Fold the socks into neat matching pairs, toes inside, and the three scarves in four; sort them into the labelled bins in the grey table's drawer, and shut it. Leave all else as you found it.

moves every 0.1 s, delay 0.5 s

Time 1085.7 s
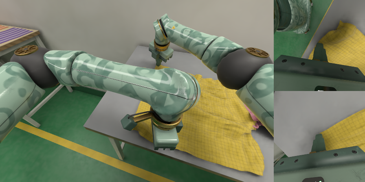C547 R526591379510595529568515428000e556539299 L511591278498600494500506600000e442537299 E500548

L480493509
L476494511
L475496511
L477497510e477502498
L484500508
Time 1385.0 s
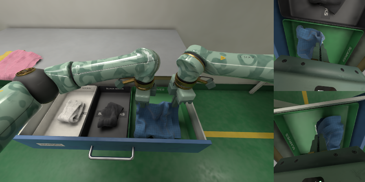C547 R537603319500600502509502400003e601537285 L502603319500600502511498599002e433553297 E500548

R500512513504500501500 L500512513504500499500
R500512512505500501500 L500512513504500499500
R500511512505500500500 L500511512505500499500
R500511511505501500500 L500510511505500499500
R500510510505501501500 L500510510505500500500
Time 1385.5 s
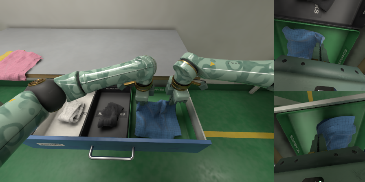C547 R537611327500600508510508401003e599541287 L502611327501600508512492599002e435560296 E500548

R501509509504500501500 L500509509505500500500
R501507508504500500500 L500507508504500499500
R500506507504500500500 L500506507503500499500
R500504504 L500504504502500500500
hold
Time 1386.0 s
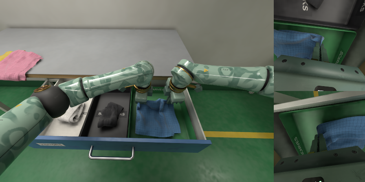C547 R537618334499599517509517402003e598546287 L502618334502599516512484598002e436564294 E500548

hold
hold
hold
R500499501500500500511 L500499501500500500512
R500500503501500500500 L500500502501499500500
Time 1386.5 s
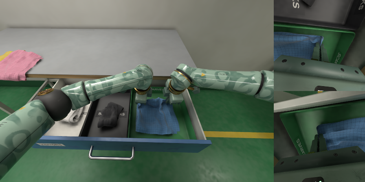C547 R537621337498598521509521403003e597548287 L502621337502598521512479597002e436566293 E500548

R500500503 L500500503
R500500502501500500513 L500501503501500500513
R500500502 L500500503502500500500
R500500502502500500500 L500499502
R500499502 L500499502501500499500
R500499502502500501500 L500499502502500499500
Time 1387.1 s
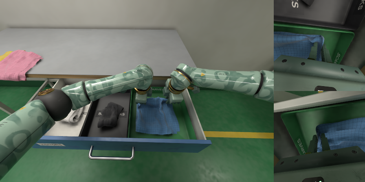C547 R537621338498598522509522403014e597548287 L502621338502598522511478597014e437566293 E500548

R499499502 L500500502502500500500
R500499502502500500500 L500499502502500500500
R500498504 L500498503502500500500
R500497504502500500500 L499497504502500500500
R500497504503500500500 L500497505502500500500
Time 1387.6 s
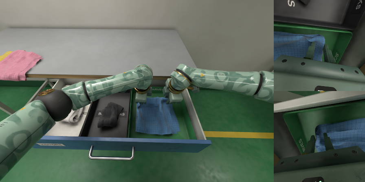C547 R537621340498597524509525403027e597549287 L503621340503597524510475596027e437566293 E500548

R500497504 L500497505502500500500
R500495504501500500500 L500495504
R500493504 L500493504
R500493504 L500492504
R500492504 L500492503
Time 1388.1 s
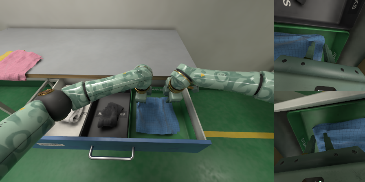C547 R537620342498596528509528405027e597549287 L502620342503596528511472595027e437566293 E500548

R500487503499500500500 L500488503
R500483502498500500500 L500483502499500500500
R500481502498500500500 L500481501498500500500
R499480502498500500500 L500480501497500500500
R499475499497499500500 L500475499497500500500
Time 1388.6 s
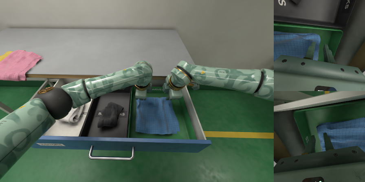C547 R537617344498596529509529405027e597547287 L502617345503596529511471595027e437564294 E500548

R500470496497499500500 L500471496497500501500
R500468494497500500500 L500468495497500501500
R500471494497500500500 L500471495497500500500
R500482496 L500482496498500500500
hold
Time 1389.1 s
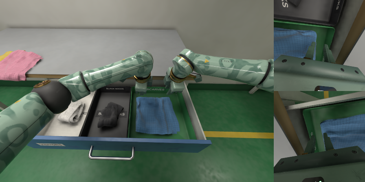C547 R537606345498597525510525404027e596541288 L502606345503597525511475596027e438558296 E500548

R500499500
hold
R500498499 L499498499
R502492497501500500500e503492498 L494492497501500500500
R504486495502500500505 L488486495503500500505
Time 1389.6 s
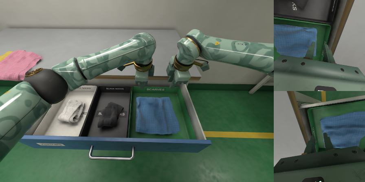C547 R537595343498598521510521403027e597535288 L503595344502598521511479597027e438551298 E500548

R505481492503500500500 L483481493503500499500
R506479492504500500504 L480478493503500499503
R506477492505500500500 L478477493504500500500
R507477491505500500504 L475478492505500500504
R508479492505501500500 L472479492505500500500
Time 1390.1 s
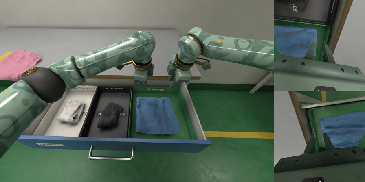C547 R538592342498597522510522403031e598532287 L500592342502597523511477597032e435550298 E500548

R507481493504500500504 L470481493505500500504
R507484494504500500500 L468484494504500499500
R508487494505500500504 L466487495504500499504
R507489494505500500500 L464489495504500500500
R507490494504500501504 L463489495504500500504
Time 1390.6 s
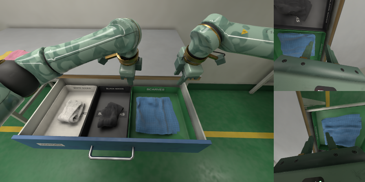C547 R542580338497595531509531405039e605527282 L487580339503595531511469594039e419544297 E500548

R507490495504500501500 L463490496505500500500
R507491496505500500504 L463492496504500500504
R506493496504500500500 L464493497504500500500
R505494496504500500500 L465494498504500500500
R505495497504500500500 L467495498503500500500
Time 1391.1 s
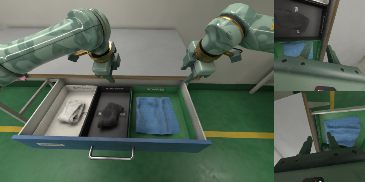C547 R546573335496592539509539409051e611525276 L468573336505592539510460591051e400542290 E500548

R505496498503500500505 L470497498503500500505e479507480
R504498499502500500500 L473498499503500500500
R503499499502500500500 L477499499502499500500
L487499499
L496499500501500500500
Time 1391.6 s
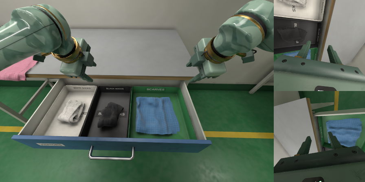C547 R549569333496588547509547412055e615525272 L448569334506588546510453588055e384543279 E500548

hold
hold
hold
B500503500
B500509500
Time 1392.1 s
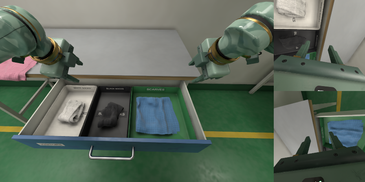C547 R551569333496587549509549413060e616525270 L439569334506587550510450586060e377545272 E500548

B500515500
B500521500
L500499499 B500527500
B500533500
B500538500
B500543500
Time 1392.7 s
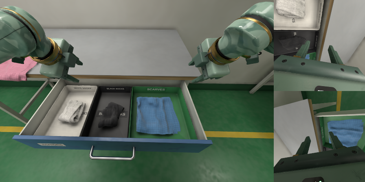C547 R550569333496587549509549413060e615525270 L439569334506587550510450586060e376545272 E500548

B500548500
B500553500
B500557500
B500560500
B500563500
